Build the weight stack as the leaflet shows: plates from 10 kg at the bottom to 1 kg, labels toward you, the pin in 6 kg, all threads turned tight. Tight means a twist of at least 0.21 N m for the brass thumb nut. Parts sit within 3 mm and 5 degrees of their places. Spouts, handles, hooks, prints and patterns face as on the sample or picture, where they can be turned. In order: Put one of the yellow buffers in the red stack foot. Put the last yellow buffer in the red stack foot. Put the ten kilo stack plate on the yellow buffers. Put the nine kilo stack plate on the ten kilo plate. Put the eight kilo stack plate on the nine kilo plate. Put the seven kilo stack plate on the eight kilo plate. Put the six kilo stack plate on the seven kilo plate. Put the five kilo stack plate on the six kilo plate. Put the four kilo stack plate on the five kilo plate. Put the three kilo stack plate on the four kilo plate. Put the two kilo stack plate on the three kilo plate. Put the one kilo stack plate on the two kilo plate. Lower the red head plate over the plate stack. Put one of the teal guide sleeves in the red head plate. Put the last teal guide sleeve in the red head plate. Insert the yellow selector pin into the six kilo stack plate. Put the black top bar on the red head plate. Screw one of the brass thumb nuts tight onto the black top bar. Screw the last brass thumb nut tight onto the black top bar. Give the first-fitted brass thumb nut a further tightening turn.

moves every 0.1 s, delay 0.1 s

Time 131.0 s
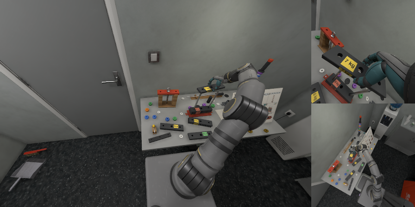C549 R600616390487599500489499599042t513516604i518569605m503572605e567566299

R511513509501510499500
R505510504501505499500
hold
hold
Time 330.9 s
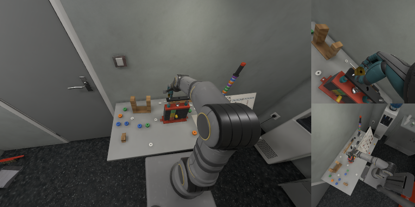C549 R525620377500600500488500599022t512521605i518556605m504555605e534546278

hold
Rt501513497i500493498m500497499
hold
hold
R501504500500500502500
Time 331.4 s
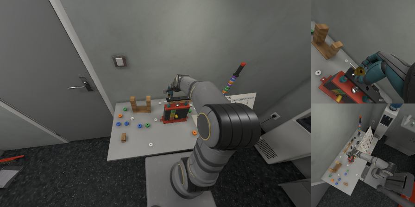C549 R525620377500600500488500599022t512522605i518557605m504556605e534546278

R501508500500500503500
R502510500
R501508500
R501507500
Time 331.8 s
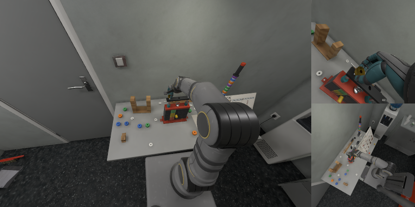C549 R525623377498600500488499599022t512522605i518557605m503556605e534546278

R500507500
hold
hold
R501501501
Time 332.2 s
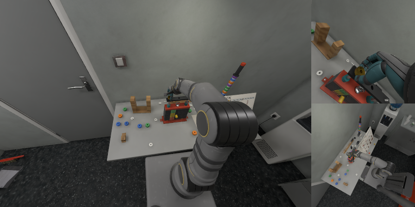C549 R525625377498600501488499599022t512522605i518557605m504556605e534547279

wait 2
Rt501509498i499494498m500497499
R501501503t500503500i500498500m500499500
R500501504500500499500t500499500i500501500m500501500
R499501505499500498500t500499500i500502500m500502500
R494500507t500499500i500503500m500503500
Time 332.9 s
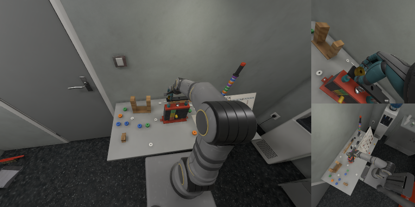C549 R525625377499600500488500599026t512518605i518557605m503556605e534547280

R489500510500500499500t500500499i500503500m500503500
R487500513t501499499i500504500m500505500
R488500516t503502499
R494500518t503506499m500503500
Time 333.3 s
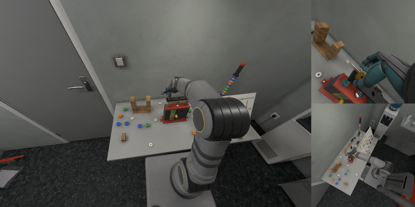C549 R521625381500600500488500599041t512508605i518562605m503561605e533548284

R500500519t502510499
R508500516t499512499
R514500513t497511499
R518500506t494508499
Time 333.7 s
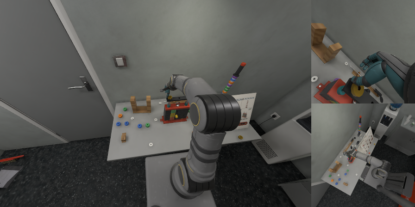C549 R522625386500600500488500599033t519517604i518562605m503562605e533549287

R519500500t493503500
R516500493t492499500
R513500488t494495501
R506500484t495492501
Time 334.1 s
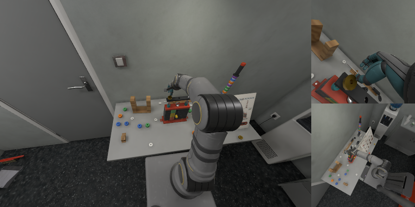C549 R527625385500600500488500599025t512525603i518562605m503562605e534549287

R500501483t498490502
R493500485t500490502
R488500489t503492501
R485500496t504495501
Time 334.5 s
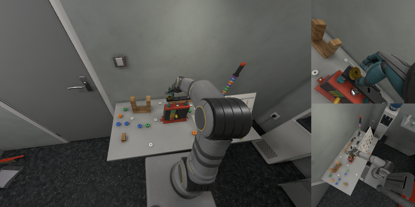C549 R526625379500600500488500599035t507515604i518562605m503562605e534547282

R484500502t506498500
R486500508t506501500
R490500513t505504500
R495499517t504507500
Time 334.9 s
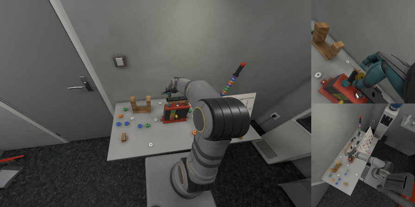C549 R522626380500600500488500599042t512508605i518562605m503562605e534547283

R501499518t502509500
R508500516t500511499
R514500513t497511499
R518500507t495508499
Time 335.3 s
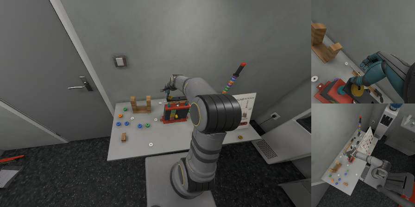C549 R522625386500600500488500599033t519517604i518562605m503562605e534549288

R519500500t493504499
R517501493t492499500
R513501488t492496500
R507501484t494492501
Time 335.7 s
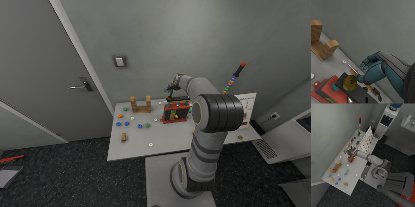C549 R527625385500600500488500599025t513525603i518562605m503562605e535549287

R501501482t497490501
R494500481t500489502
R490500482t502491502
R492500487t504494501
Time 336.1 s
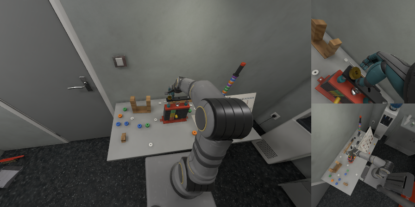C549 R527626379500600500488500599034t508516604i518562605m503562605e535547283

Rt504498500
Rt503502500
Rt502503500
Rt501503500
R500500502
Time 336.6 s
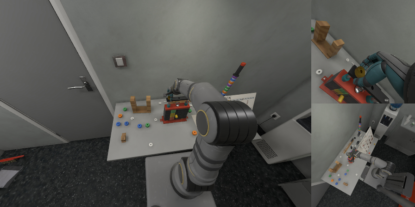C549 R525626377500600500488500599035t512515605i518562605m503562605e534547280

R494499506
R488499511
R487499515
R490500516
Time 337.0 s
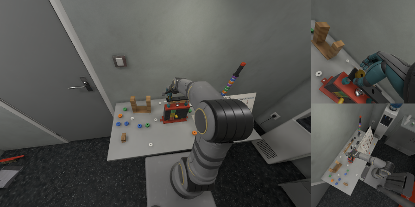C549 R522626380500600500488500599038t513512605i518562605m503562605e534547283

R496500518t500505499
R502500518500500500500t499508499
R508500516t497509499
R514500512t495508499
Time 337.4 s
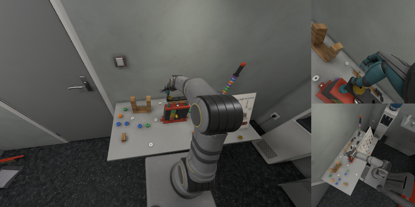C549 R521625385500600500488500599035t518515604i518562605m503562605e534549288

R518500506t493506499
R520501500t492502500
R517501493t493498500
R513501488t495495501
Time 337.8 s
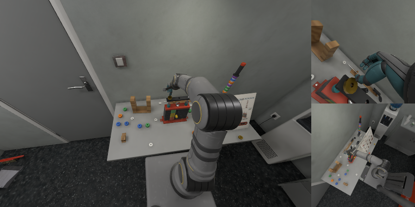C549 R527626386500600500488500599027t511523603i518562605m503562605e535549288

R506500485t498494501
R499500484t502494501
R493500486t503495501
R488500489t504496500
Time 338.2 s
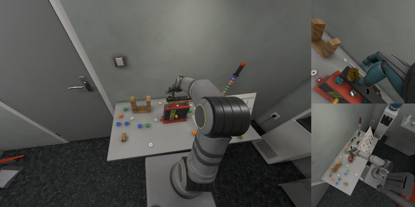C549 R527626380500600500488500599033t508517604i518562605m503562605e535547283

R485500495t506497500
R483499501
R485500508t507502500
R488500513t506505500
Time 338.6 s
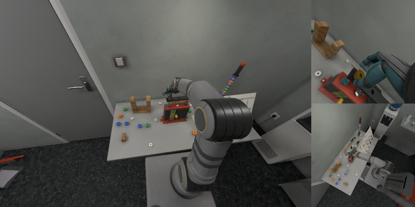C549 R522626380500600500488500599040t512509604i518562605m503562605e534547283

R495500517t505507500
R501500518t502509500
R508500517t499509500
R513500513t496509500
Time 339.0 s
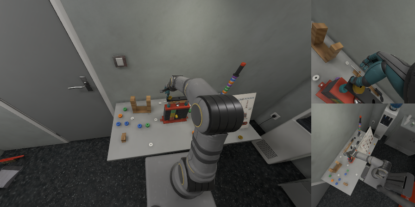C549 R521626384500600500488500599037t519513605i518562605m503562605e534548287

R517500507
R518500500t493503499
R516500493t492499500
R513501488t492495500
